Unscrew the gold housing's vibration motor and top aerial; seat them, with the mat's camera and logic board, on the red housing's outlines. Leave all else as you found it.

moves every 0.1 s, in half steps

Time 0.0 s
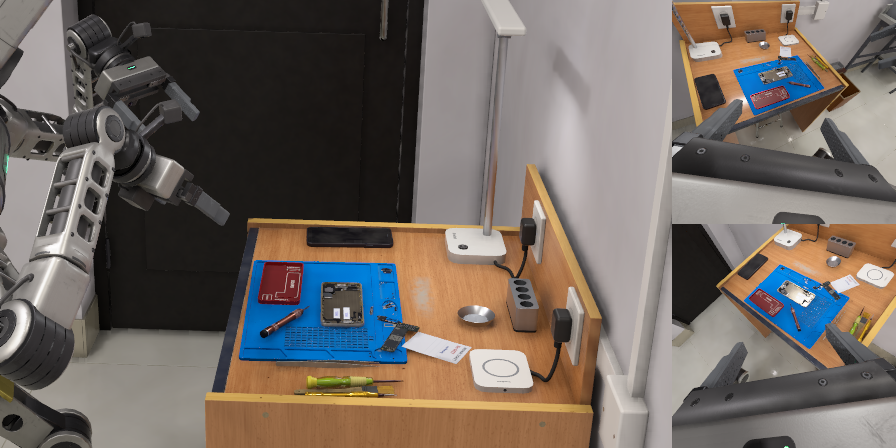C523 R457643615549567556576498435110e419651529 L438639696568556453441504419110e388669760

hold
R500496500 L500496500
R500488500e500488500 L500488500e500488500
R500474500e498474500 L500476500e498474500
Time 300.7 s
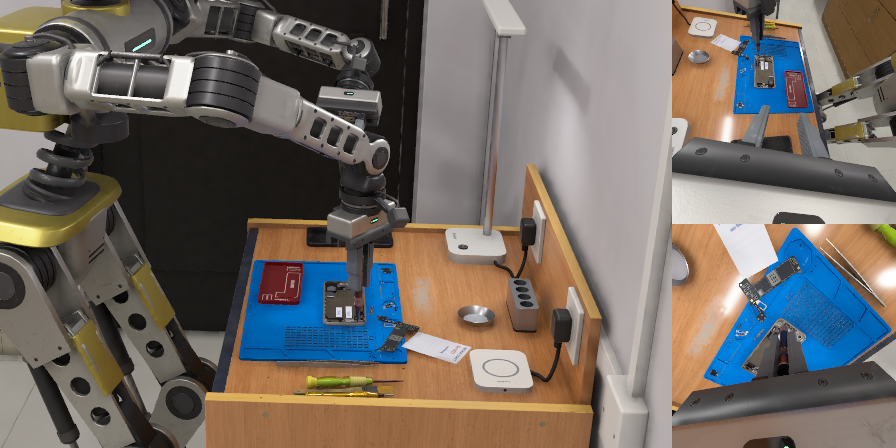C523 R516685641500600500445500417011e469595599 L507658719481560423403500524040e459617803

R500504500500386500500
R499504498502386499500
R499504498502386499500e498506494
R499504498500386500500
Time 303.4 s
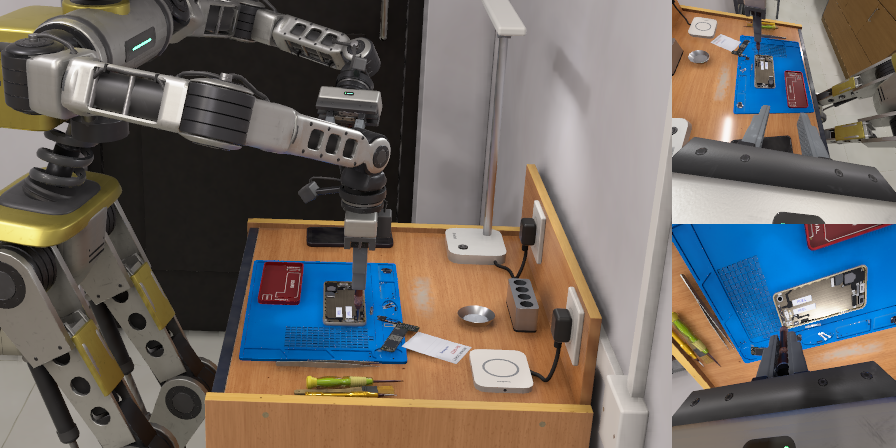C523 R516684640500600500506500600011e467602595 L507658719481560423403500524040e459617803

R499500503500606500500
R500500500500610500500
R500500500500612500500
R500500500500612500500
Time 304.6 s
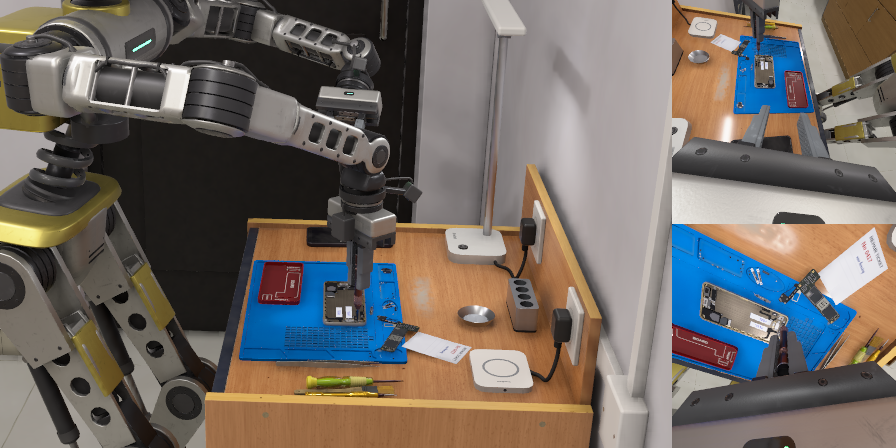C523 R516684640500600500551500414011e468598597 L507658719481560423403500524040e459617803

R500500500500612500500
R500500500500612500500
R500500500500612500500
R500500500500612500500
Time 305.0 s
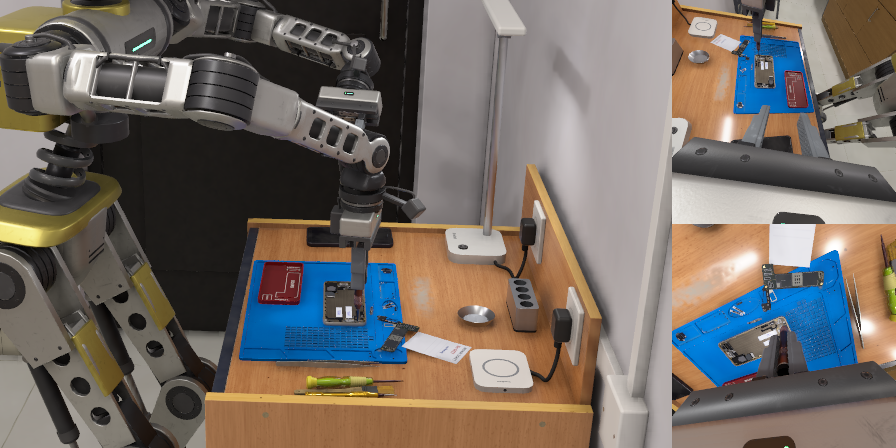C523 R516684641500600500482500402011e468596598 L507658719481560423403500524040e459617803

R500500500500612500500e502488508
R500498500500612500500
R500498500500612500500
R499500503500614500500
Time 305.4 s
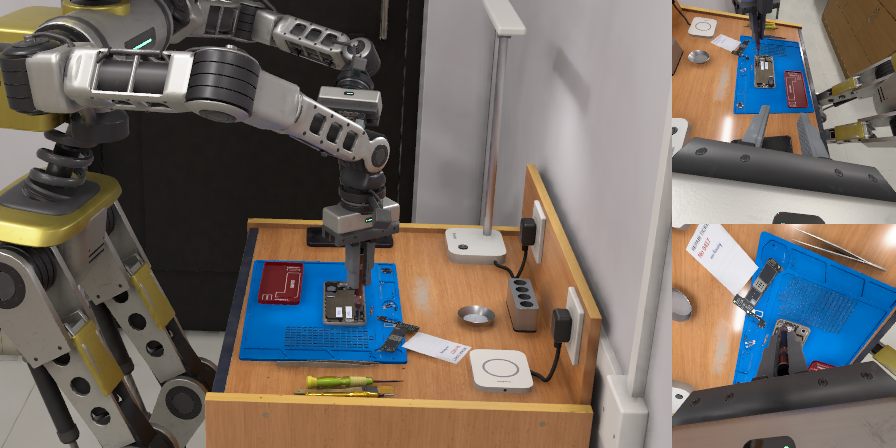C523 R516684641500600500410500456011e469593599 L507658719481560423403500524040e459617803

R500500500500614500500e504484513
R500500500500604500500
R500500500500566500500
hold
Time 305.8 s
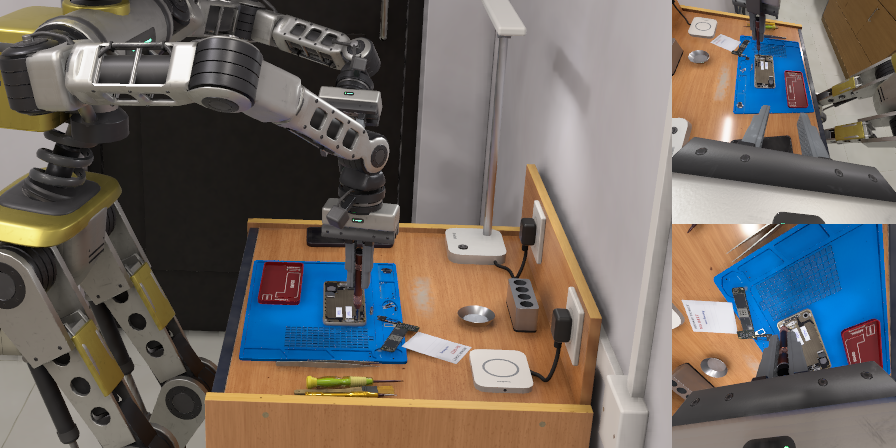C523 R516684641500600500403500524011e469591601 L507658719481560423403500524040e459617803

hold
hold
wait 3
R500502500500502500500
R500504500
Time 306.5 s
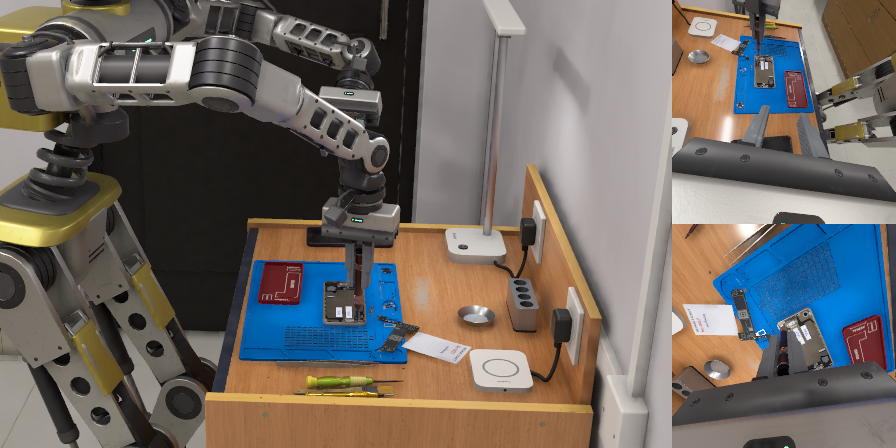C523 R516684641500600500403500526011e469591601 L507658719481560423403500524040e459617803

R500504500
R500504500
R500504500
R500504500
hold
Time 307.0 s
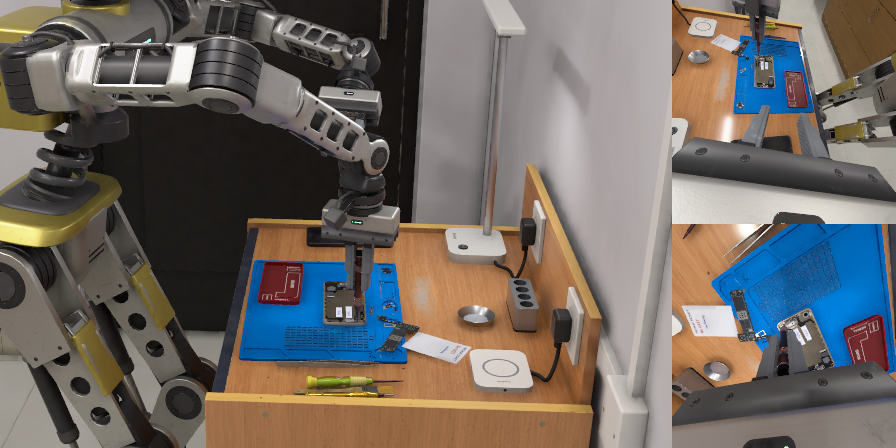C523 R516685641500600500404500526011e470591601 L507658719481560423403500524040e459617803

hold
R500500500
R500498500
hold
R500500500
R500502500
R500504500
R500504500
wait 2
R500504500500454500500
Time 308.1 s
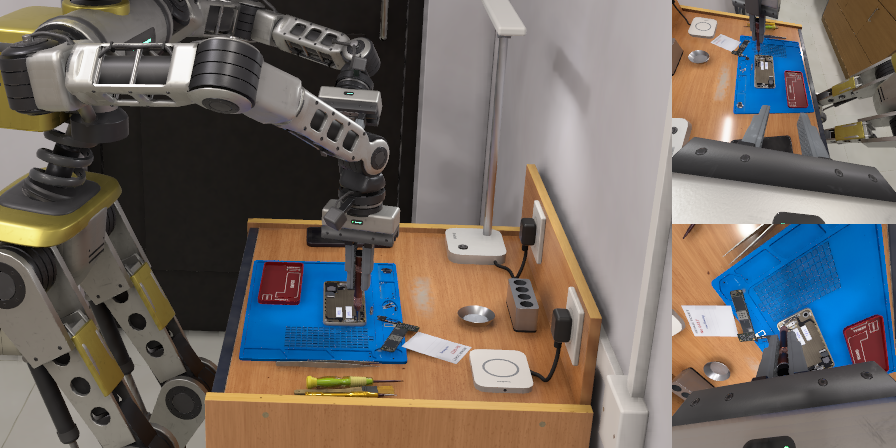C523 R516685641500600500403500523011e470591601 L507658719481560423403500524040e459617803

R500504500500408500500
R500504500500388500500
R500504500500386500500
R499504498500386500500
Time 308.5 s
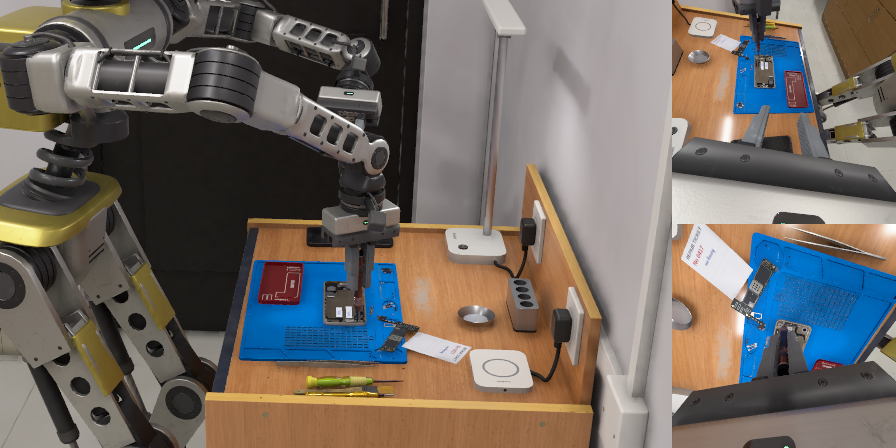C523 R516685641500600500416500446011e469594599 L507658719481560423403500524040e459617803

R502504499501386502500
R499504498500386500500
R500504500500386500500e499506498
R500504500500388500500
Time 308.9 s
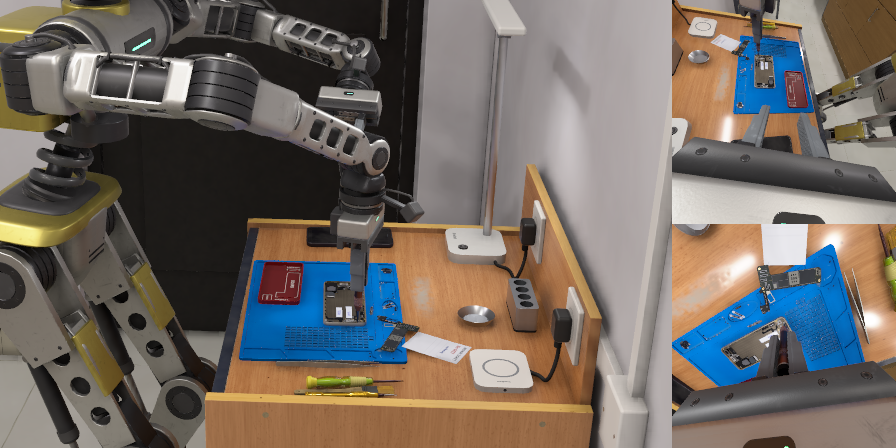C523 R516685641500600500484500401011e469596598 L507658719481560423403500524040e459617803

R500504500500388500500
R500504500500386500500
R500504500500386500500
R500504500500386500500
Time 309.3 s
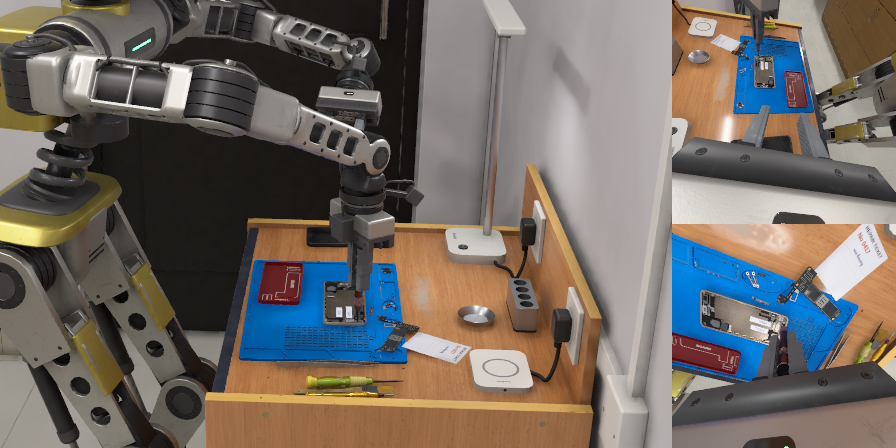C523 R516685641500600500561500421011e468598597 L507658719481560423403500524040e459617803

R499504498502386499500
R499504498502386499500
R500504500500386500500e500504500
R501504502498386501500
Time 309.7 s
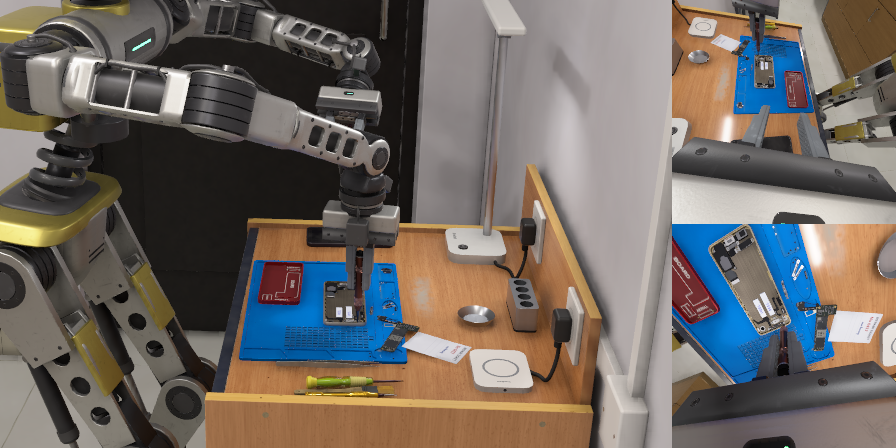C523 R516685641500600500600500492011e468600596 L507658719481560423403500524040e459617803

R500504500500388500500
R498504501500388500500
R498504501500386500500
R498504501500386500500
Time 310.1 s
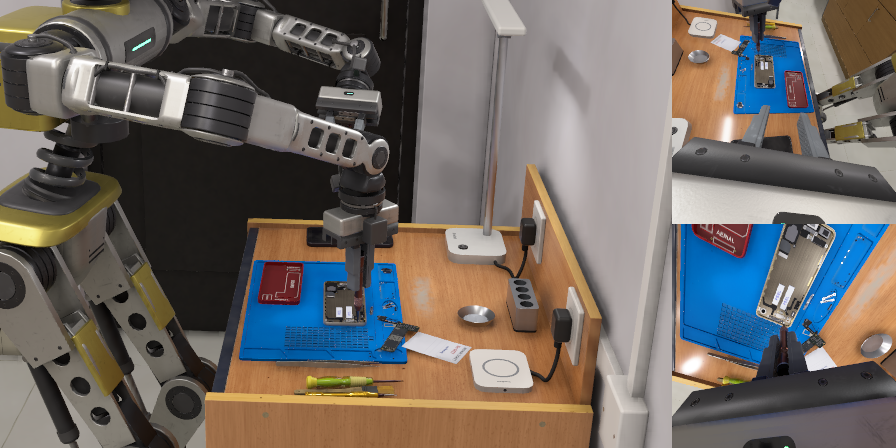C523 R516685641501600500573500568011e468601596 L507658719481560423403500524040e459617803

R500504500501386502500
R500504500501386502500e500504500
R498504501500394500500
R498504501500432500500
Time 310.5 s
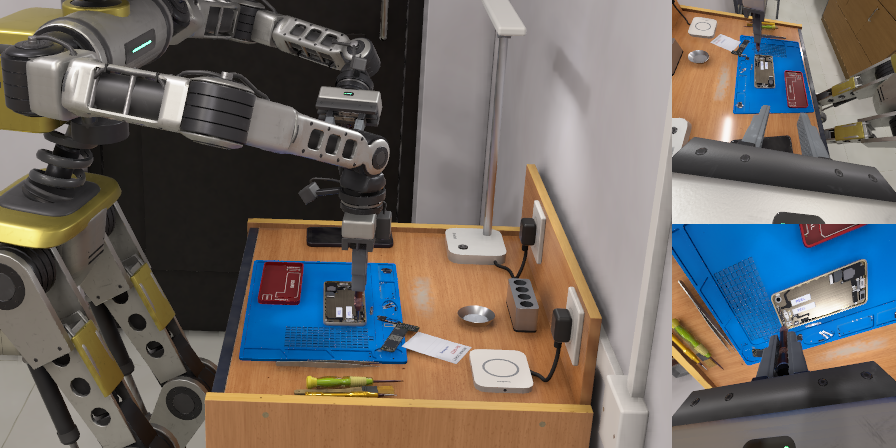C523 R516685641501600500505500600011e467602595 L507658719481560423403500524040e459617803

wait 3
R500502500
R500500500
R500496500
R498494501500506500500
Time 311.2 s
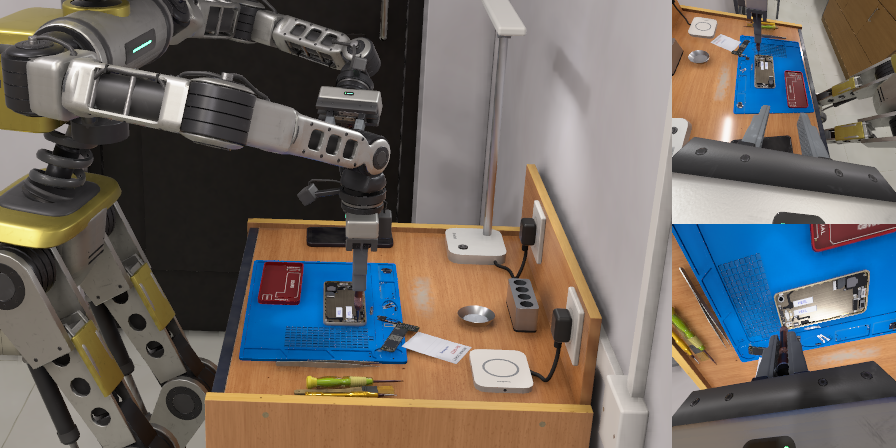C523 R516684641500600500501500600011e467602595 L507658719481560423403500524040e459617803

R500494500500544500500
R500498500500588500500
R500500500500608500500
R500500500500610500500e501492502
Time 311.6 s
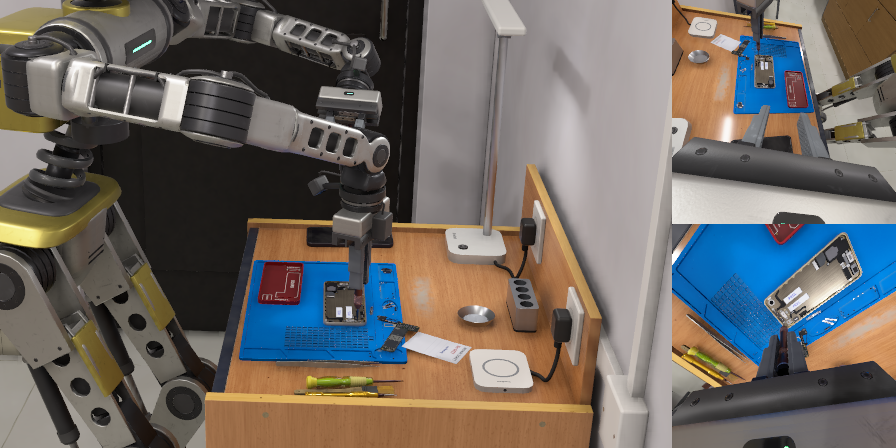C523 R516684641500600500551500586011e467601595 L507658719481560423403500524040e459617803

R500500500500612500500
R500500500500612500500
R500502500500612500500e501492504
R500500500500612500500 Le498504501
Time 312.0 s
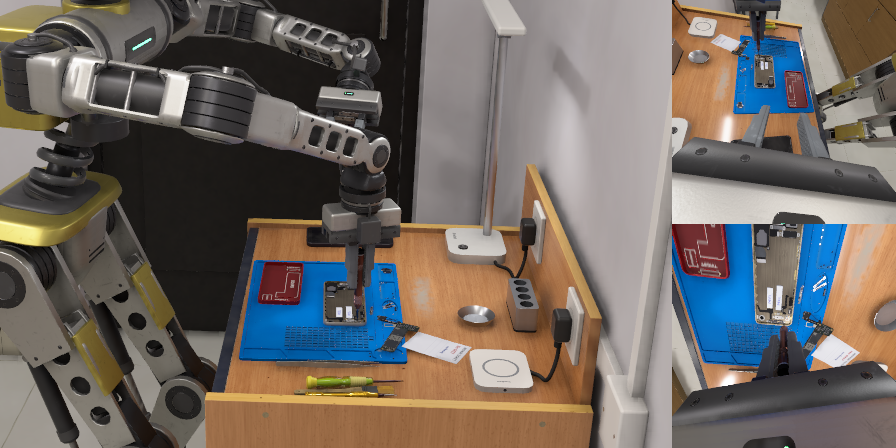C523 R516684641500600500598500521011e468600596 L507658719481560423403500524040e459616803

R500500500500612500500
R500500500500612500500
R502498499500612500500e502484506
R500500500500612500500
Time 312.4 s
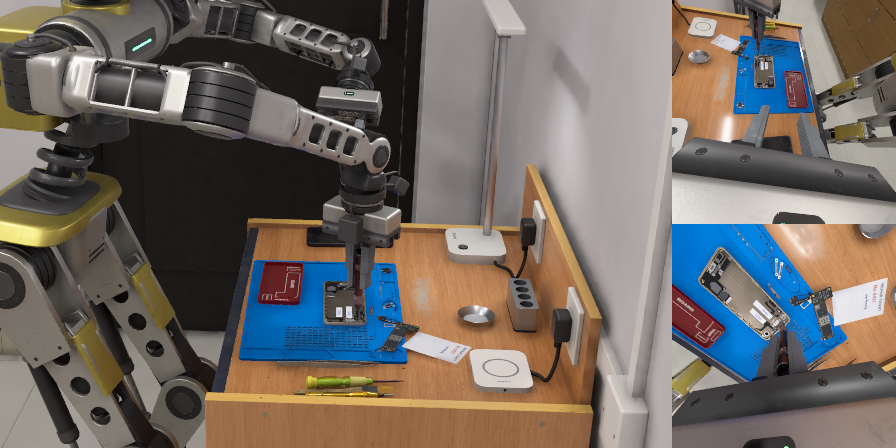C523 R516684640500600500581500442011e468598597 L507658719481560423403500524040e459617803

R500500500500612500500
R498500501500612500500
R500498500500612500500
R500500500498612501500
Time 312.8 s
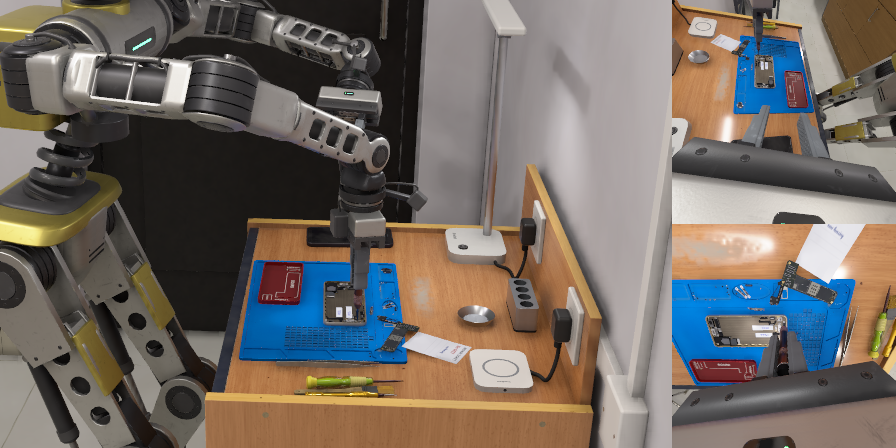C523 R516684641500600500512500401011e468596597 L507658719481560423403500524040e459617803

R500500500498612501500
R500500500500612500500
R501500502500612500500
R500500500500612500500e503486510
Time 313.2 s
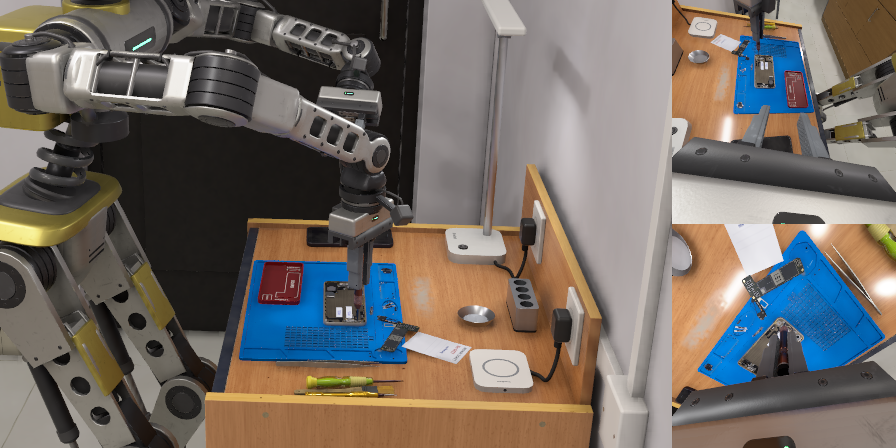C523 R516684641500600500435500424011e469595598 L507658719481560423403500524040e459617803

R499500498500612500500
R500500500500612500500
R500500500500612500500
R500498500500606500500
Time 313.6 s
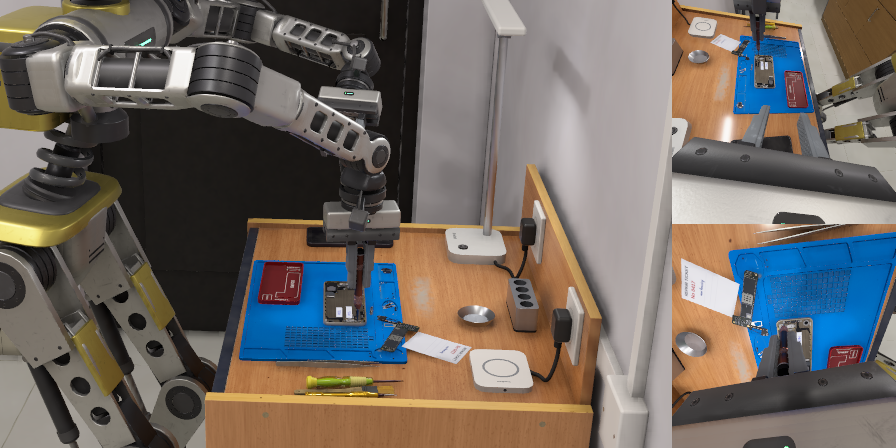C523 R516684640500600500400500496011e469592600 L507658719481560423403500524040e459617803

R498500501500566500500
R498500501500524500500
R500500500
hold
